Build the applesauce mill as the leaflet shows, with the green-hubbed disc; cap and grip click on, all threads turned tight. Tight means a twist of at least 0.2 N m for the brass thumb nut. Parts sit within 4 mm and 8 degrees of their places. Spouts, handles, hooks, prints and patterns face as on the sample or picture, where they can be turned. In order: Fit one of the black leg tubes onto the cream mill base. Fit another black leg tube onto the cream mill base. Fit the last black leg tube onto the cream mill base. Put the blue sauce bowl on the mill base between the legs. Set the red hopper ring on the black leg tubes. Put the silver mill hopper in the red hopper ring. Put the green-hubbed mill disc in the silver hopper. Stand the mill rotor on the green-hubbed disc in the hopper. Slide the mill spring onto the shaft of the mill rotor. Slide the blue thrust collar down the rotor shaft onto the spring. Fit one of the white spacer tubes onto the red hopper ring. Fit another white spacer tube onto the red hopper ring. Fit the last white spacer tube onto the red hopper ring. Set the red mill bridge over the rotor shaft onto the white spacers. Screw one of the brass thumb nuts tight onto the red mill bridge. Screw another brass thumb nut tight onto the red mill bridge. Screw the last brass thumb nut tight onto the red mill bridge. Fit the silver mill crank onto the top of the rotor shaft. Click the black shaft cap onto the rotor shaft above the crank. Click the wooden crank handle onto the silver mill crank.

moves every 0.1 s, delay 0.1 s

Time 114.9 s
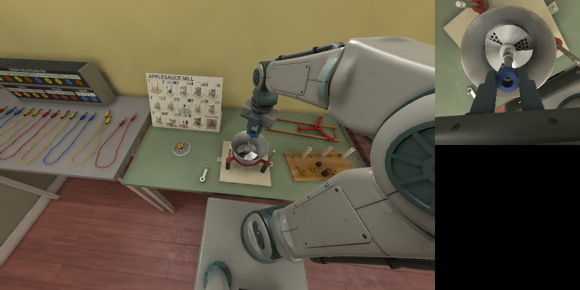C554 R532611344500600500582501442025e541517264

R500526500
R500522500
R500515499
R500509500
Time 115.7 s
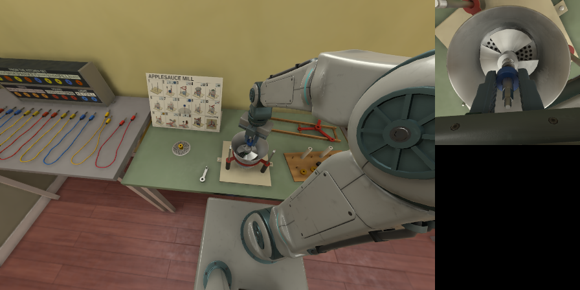C554 R532622344500600500582500442025e540517269

hold
hold
hold
R500499500
R500494500
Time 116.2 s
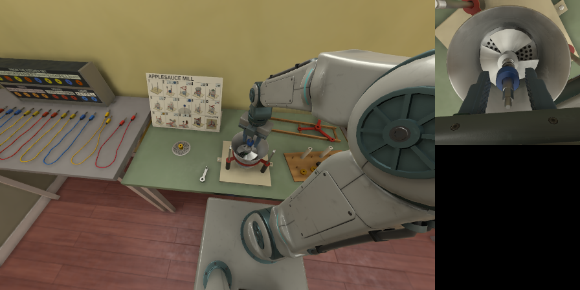C554 R532622344500600500581500441042e540517269

R500488500
R500476500
R501466500
R505460500
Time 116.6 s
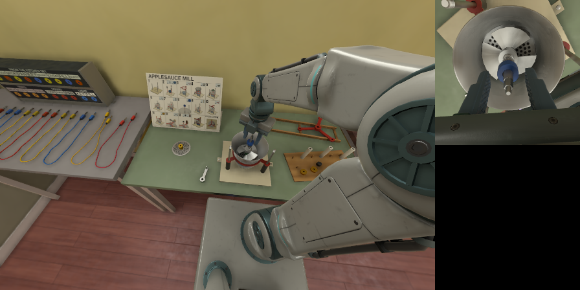C554 R532613344500600500581501441042e541517264

R512462500500499500494
R525476502
R538493503
R548509504
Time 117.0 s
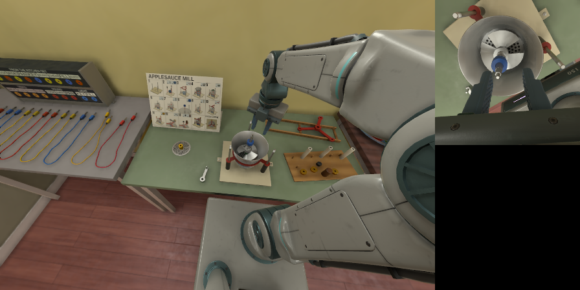C554 R539603345500600501582501442036e542517260

R554516504500499500500
R556519504
R557519504500499500500
R556518504500499500500
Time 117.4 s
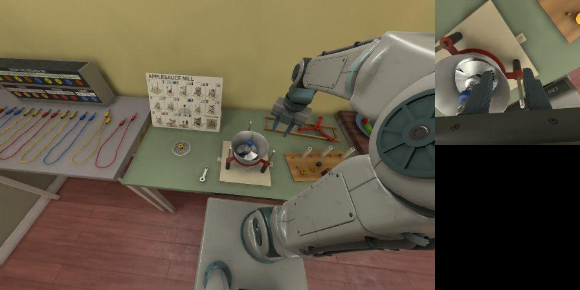C554 R564610346499600501582501443036e543517268

R557518504500498500500
R557518504
R557519504500499499500
R556519504500499499500
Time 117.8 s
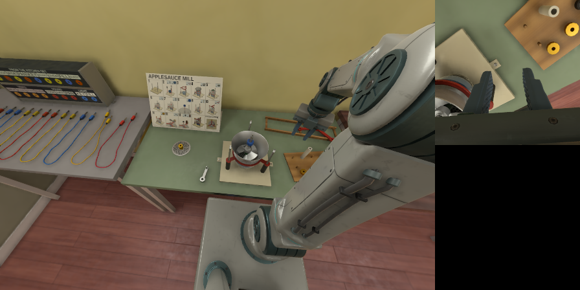C554 R587618348499600501583501445036e546519281

R556519504e513511541
R556518504
R556518504500499499500
R556518503
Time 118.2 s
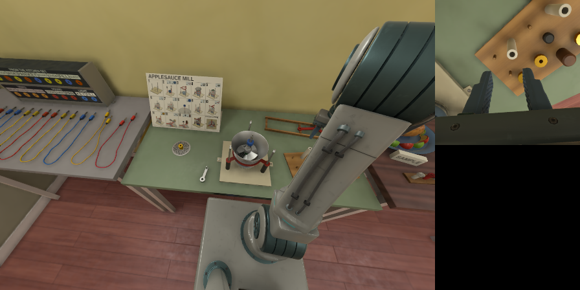C554 R607624350499600500584501445036e550522294

R554519504500499500500
R545520503500499500500
R535521502
R520518501
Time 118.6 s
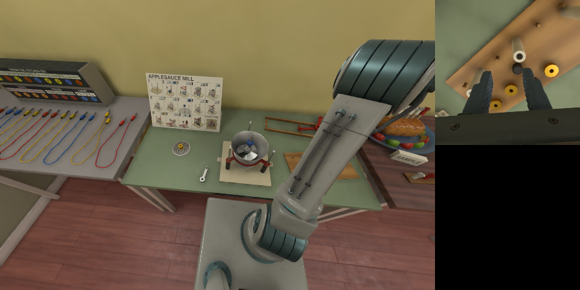C554 R627633351499600500585501447036e562530307

R508514501
R501507501
hold
hold
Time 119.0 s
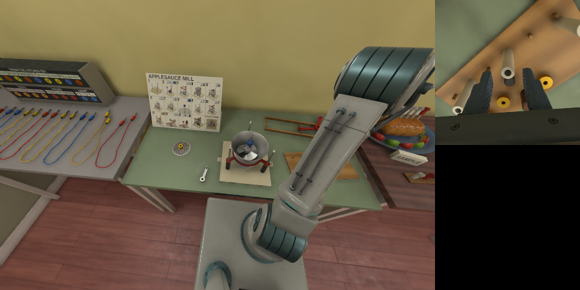C554 R631637351499600500585501447036e567534311

hold
R500505499500499500500
R500511499501499499500
R500518499
R500521500
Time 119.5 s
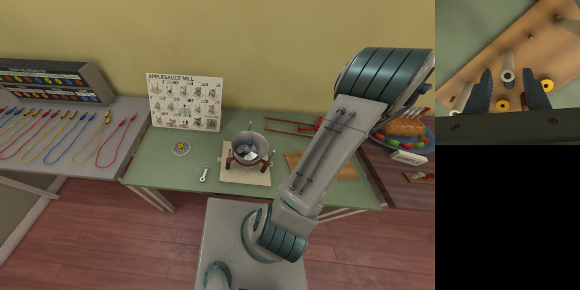C554 R631641351500600501585500448036e567535312

R500517501
R500511500
hold
hold
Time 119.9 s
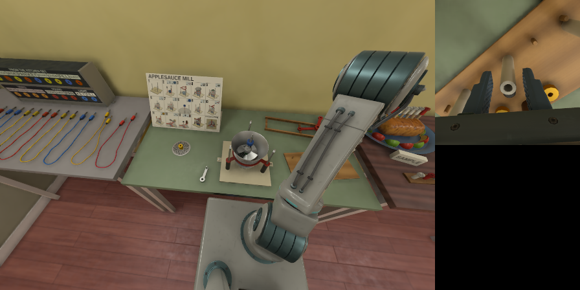C554 R631646351500600501585500448036e569536314

R500500500
R500500500500500500472
hold
hold
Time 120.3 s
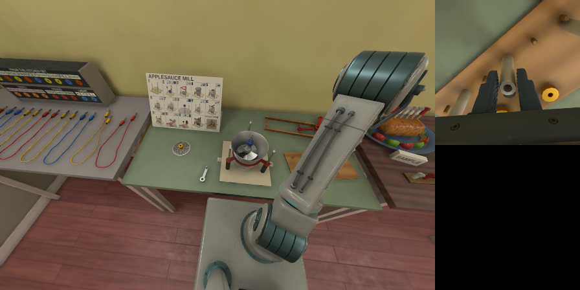C554 R631647351500600501585500448017e569536314

R500500500
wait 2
R500495500
R500488500
R499477500
R496468500500499500500
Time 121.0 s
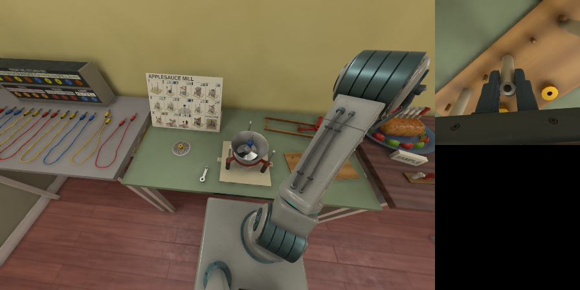C554 R631643351500600501585500447017e568535312

R486460503500498500500
R474458505499496500500
R461463507499495500500
R453470508500494501500
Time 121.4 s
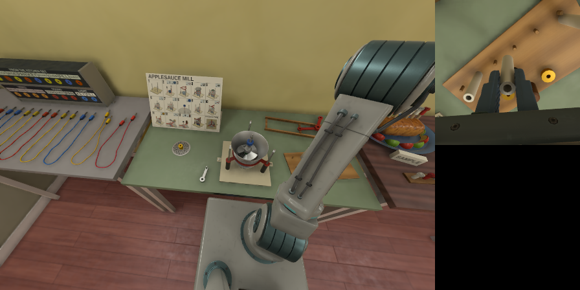C554 R626630352500600501587500450017e562530307

R448475509500493501500
R448476509500493500500
R448476509500493500500
R448475509500493501500
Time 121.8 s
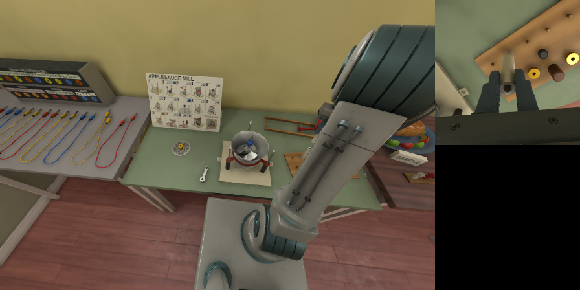C554 R606618356500600501591500458017e551523296

R448475509500493501500
R448476509499493500500
R448476509500493500500
R449476510500493501500
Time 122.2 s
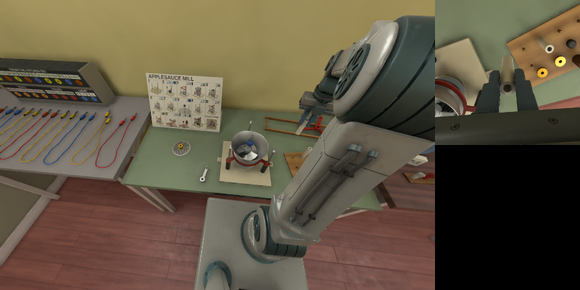C554 R584608359500600501595500468017e545519286

R449476509500493501500
R449476509500493500500
R448476509500493500500
R449476509500493500500
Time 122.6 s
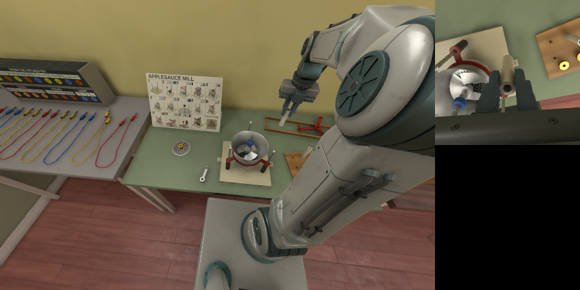C554 R563598363500600501597500477017e542518279

R451476509500493501500
R454479508500494501500
R462487507500495501500
R471496505500496500500
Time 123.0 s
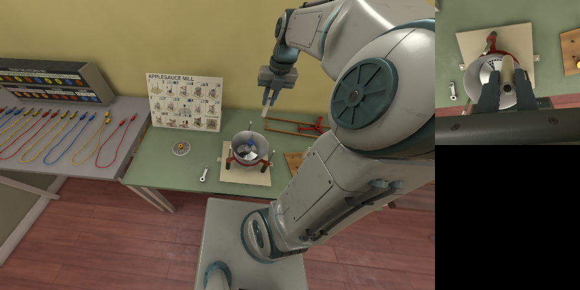C554 R543589366499600501599501487017e540518278

R484504503
R493508501500499500500
R499507501
hold
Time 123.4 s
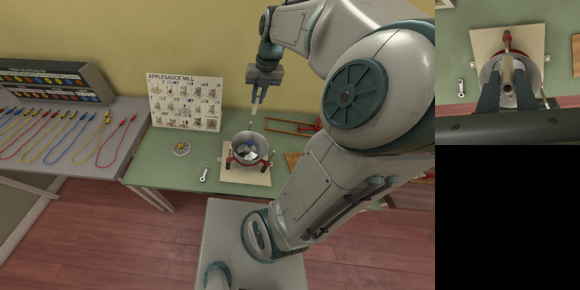C554 R535589367499600500600501491017e538518280

hold
hold
R500504500
R500509500
R500515500
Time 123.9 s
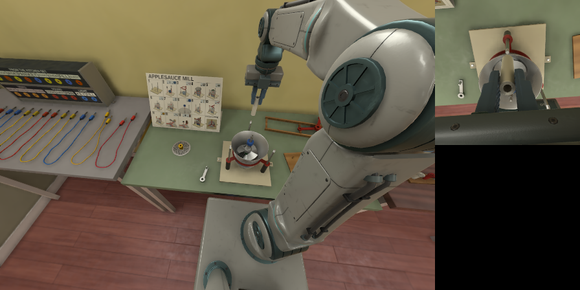C554 R535590368499600500600501491017e538518280

R500519501
R500517501
R500513500
R500509500
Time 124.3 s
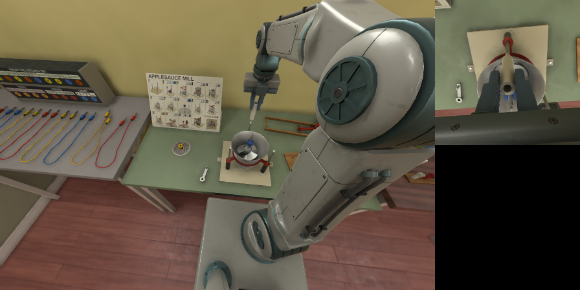C554 R534597368499600500600501491017e538519282

R500509500
R500509500
R500508500
R500507500
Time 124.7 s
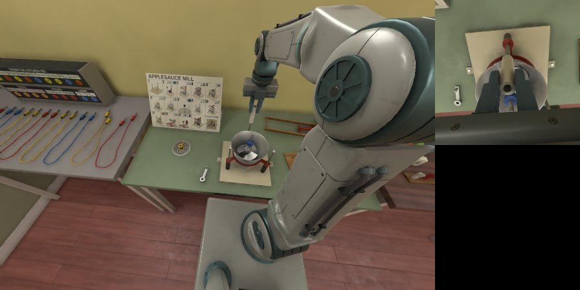C554 R534601368499600500600501491017e538519282

R500506500
hold
hold
hold
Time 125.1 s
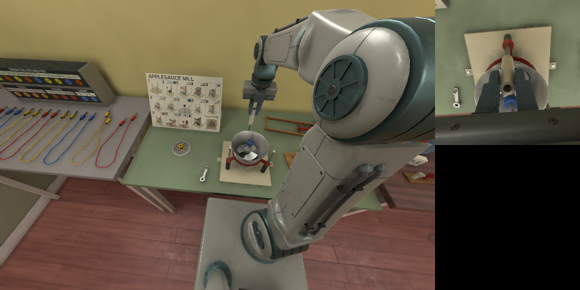C554 R534603368499600500600501491017e538519283

R500505500
R500510500
R500520500
R500528500
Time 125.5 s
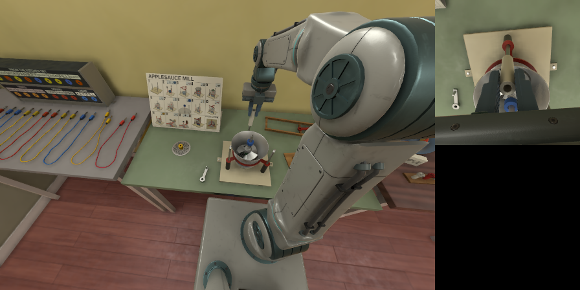C554 R534607368499600500600501490017e537519284

R500536500
R500536499
R500531499
R500522500e494503510
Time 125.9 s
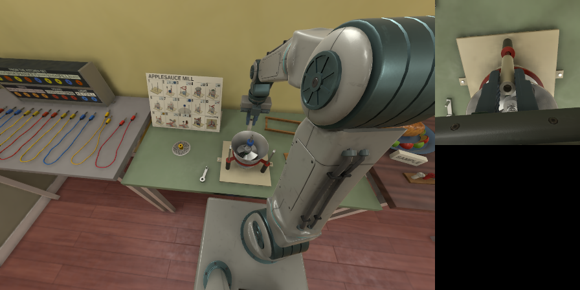C554 R535621367500600500600500490017e536520290

R500514500
R499507500
R500503500
hold
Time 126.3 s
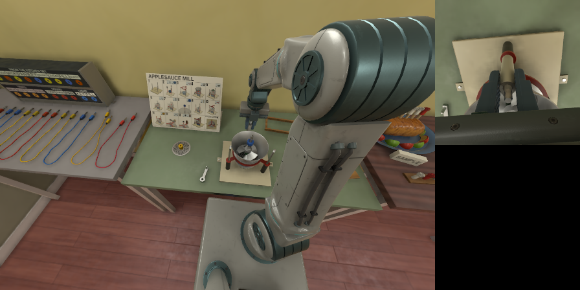C554 R534625368500600500600500490017e535521292

hold
hold
R500500500500500500515
hold
hold
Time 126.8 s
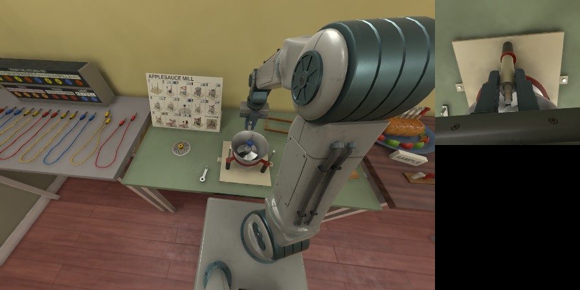C554 R534626368500600500600500490031e535521292

hold
R500497500
R500492500
R500483500
R500473499
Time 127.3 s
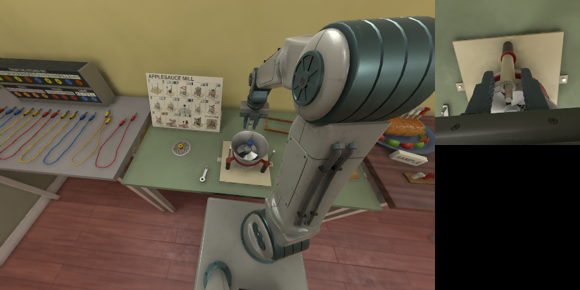C554 R534624368500600500600500490032e535521290

R504464499
R509461498500502500500
R521469497500504500504
R534485495500507500500
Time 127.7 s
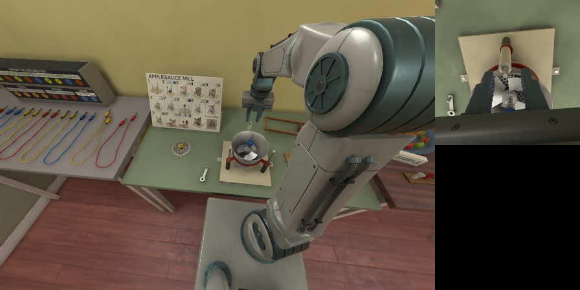C554 R536611367500600501599501490032e537519285

R546500493499509500500
R553509492499511500500
R555513492500511500500
R556513491500511500500
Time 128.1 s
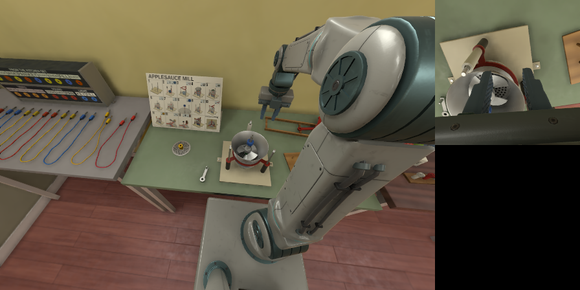C554 R553609365499600500598501478036e540519283

R556513491500511500500
R556513491500511500500
R556513491500511500500
R556512491500511499500
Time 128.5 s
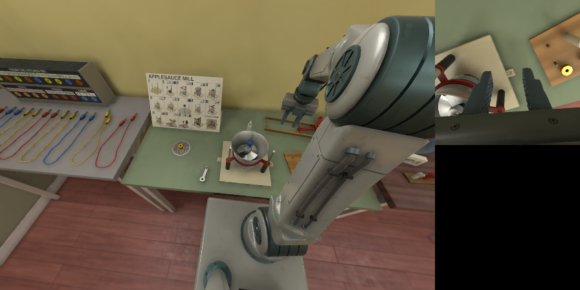C554 R576614362499600500593501463036e544520288

R556512492500511499500
R555512492500511500500
R555513492500511500500
R556513491500511500500
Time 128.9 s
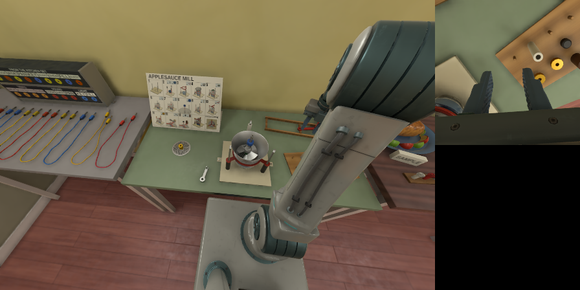C554 R601620358499600500585501447036e551524298

R556513491500511499500
R556512491500512499500
R555513491500512500500
R555513491500511500500
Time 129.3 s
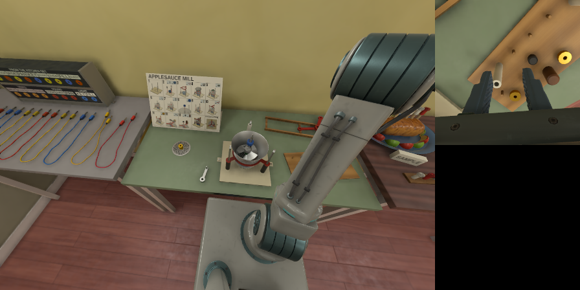C554 R622625355499600500576501435036e559528305

R556513491500511500500
R555512492500511499500
R549514492500510499500
R539516494500508500500e526522513
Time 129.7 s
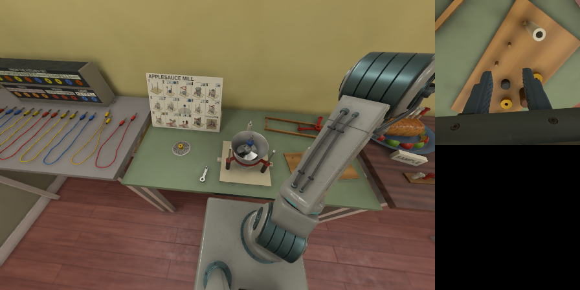C554 R647630351499600500564501423036e576540314

R526517496500505500500e519518510
R513515498e510511507
R504510499
R500504500
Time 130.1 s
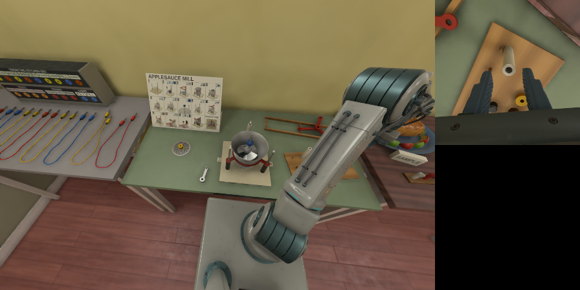C554 R656637349499600500559501419036e581545317

hold
hold
hold
hold
R500505500501501499500
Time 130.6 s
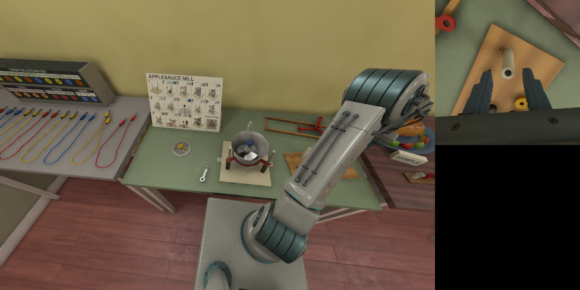C554 R656638349499600500559501419036e582545318

R500511499
R500517499
R500521500
R500518501
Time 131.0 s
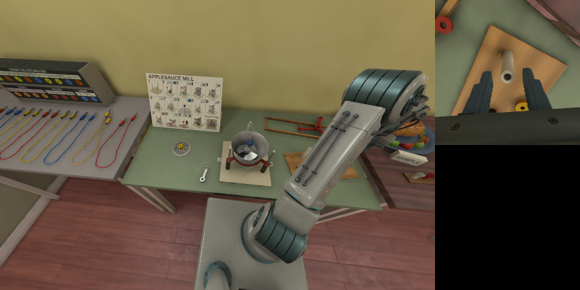C554 R656643349500600501558501419036e583547319

R500510500
R500504499
hold
R500500500
